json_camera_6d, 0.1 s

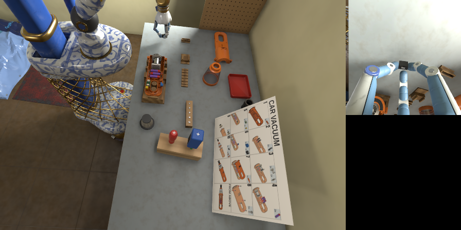R -55 -479 1075, -2 54 84, 99 10 -4, 14, tips 0 -19 146, 13 10 146, -9 6 143. Base. Camera 1582, 8 -44 -90
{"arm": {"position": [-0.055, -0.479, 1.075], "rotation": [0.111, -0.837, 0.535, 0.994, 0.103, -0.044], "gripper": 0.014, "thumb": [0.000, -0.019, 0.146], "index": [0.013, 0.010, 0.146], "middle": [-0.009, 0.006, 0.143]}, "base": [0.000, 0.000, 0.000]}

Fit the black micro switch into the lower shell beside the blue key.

{"arm": {"position": [-0.055, -0.463, 1.041], "rotation": [0.262, -0.822, 0.506, 0.965, 0.234, -0.119], "gripper": 0.000, "thumb": [0.000, -0.013, 0.144], "index": [0.008, 0.002, 0.143], "middle": [-0.009, 0.005, 0.143]}, "base": [0.000, 0.000, 0.000]}
